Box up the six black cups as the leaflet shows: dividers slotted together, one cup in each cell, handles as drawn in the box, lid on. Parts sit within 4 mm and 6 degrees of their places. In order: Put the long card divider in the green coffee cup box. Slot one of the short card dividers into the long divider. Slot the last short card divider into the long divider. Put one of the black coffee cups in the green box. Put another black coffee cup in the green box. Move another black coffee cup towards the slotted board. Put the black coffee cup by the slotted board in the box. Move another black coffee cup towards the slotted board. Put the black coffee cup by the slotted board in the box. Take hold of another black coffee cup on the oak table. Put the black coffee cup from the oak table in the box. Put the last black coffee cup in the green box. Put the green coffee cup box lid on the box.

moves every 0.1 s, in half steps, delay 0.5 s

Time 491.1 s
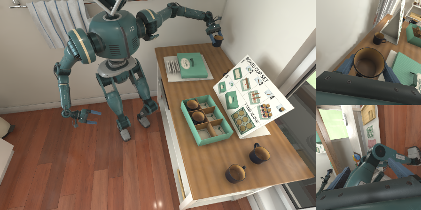C552 R389754419586550511452586486110e342671464 L622673551540557429413500451074e528625576

hold
L499524503
L499552503
L501570502499498498500
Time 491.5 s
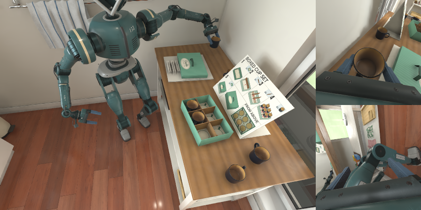C552 R389754419586550511452586486110e342671464 L621678556540558429413500451074e529627575

L500572500
L499562503
L499548503500500500500e512540482
L499536503e508536483
L500528500e507528486
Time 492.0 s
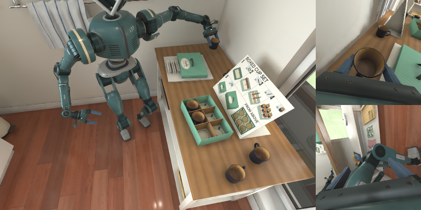C552 R389754419586550511452586486110e342671464 L621685556540557429413500451074e531631573

L500516500
hold
hold
hold
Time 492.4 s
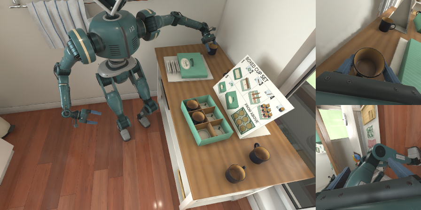C552 R389754419586550511452586486110e342671464 L621697556541557429413501451074e533639570

hold
hold
hold
L501498502
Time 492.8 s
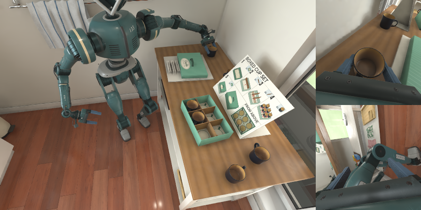C552 R389754419586550511452586486110e342671464 L621700556541557429413501450074e533641568

hold
hold
hold
L500500500500500500521
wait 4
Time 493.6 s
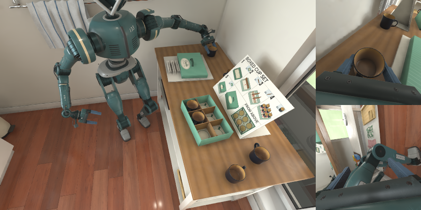C552 R389754419586550511452586486110e342671464 L621700557541557429413501450074e534641568

hold
L500484500
L500456500
L498436501505504502500
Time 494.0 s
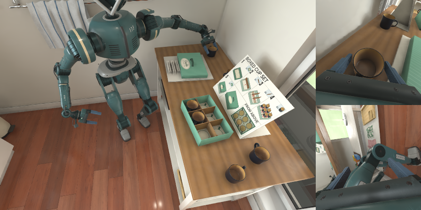C552 R389754419586550511452586486110e342671464 L621700556541557429413501451095e534641568

L496434500515508509500
L497452499526514515500e512444503
L496478500539520520500
L495498504546524521509
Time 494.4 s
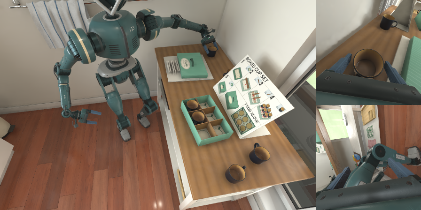C552 R389754419586550511452586486110e342671464 L621696557541557429413501450095e532639570

L495504504550526520500
L497504508552524519500
L495504509553524516500
L496504511553524512500
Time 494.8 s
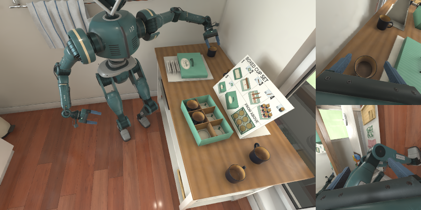C552 R389754419586550511452586486110e342671464 L620686557529573437409501459095e534627571

L499502512550522509500
L500500511543520508500
L501500506535516504500
L502498504523510503500
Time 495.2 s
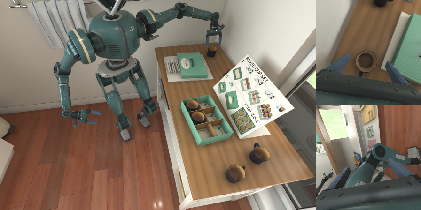C552 R389754419586550511452586486110e342671464 L619686559508594466403500476104e542619565

L501498502
hold
hold
L500500500
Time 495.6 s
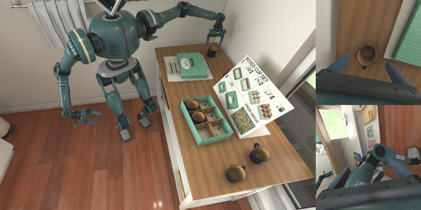C552 R389754419586550511452586486110e342671464 L619686561500600496400500490104e545617562

L500504500
L501518502499498498500
L502534504499498498492
L500540504500498500500
L501538502500498500493
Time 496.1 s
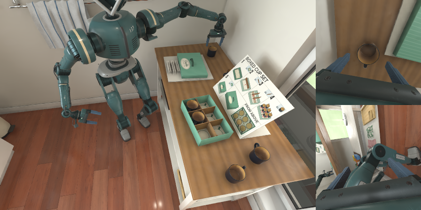C552 R389754419586550511452586486110e342671464 L619686561499600500400499492104e546617562

L501530502
L500522500
L500512500
hold
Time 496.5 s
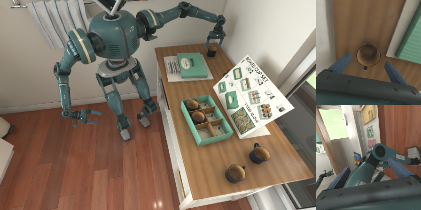C552 R389754419586550511452586486110e342671464 L619692561500600500400500491096e547617561

hold
L500500500500500500468
hold
hold
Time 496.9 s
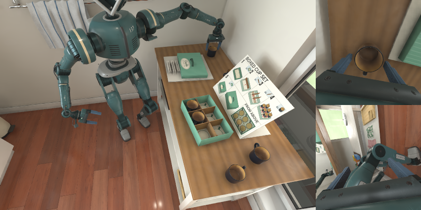C552 R389754419586550511452586486110e342671464 L619697562500600500400500490092e548618559

hold
hold
hold
hold
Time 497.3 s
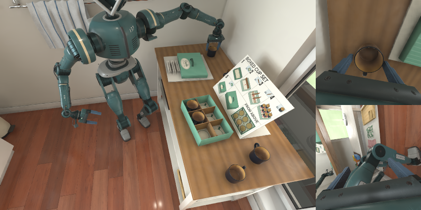C552 R389754419586550511452586486110e342671464 L619697562500600500400500490078e548618559

hold
L500470500
L500436500
L498404496e480492524
L496394486500502500500e478494520
L488410457500506500500
L478434425500510500500
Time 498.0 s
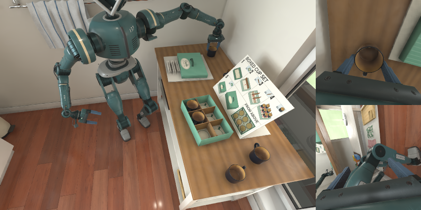C552 R389754419586550511452586486110e342671464 L619697562500600500400500490074e548618560

L472464401500512500500
L469484394500512500500
L466494388499512503500
L468496387499514503500
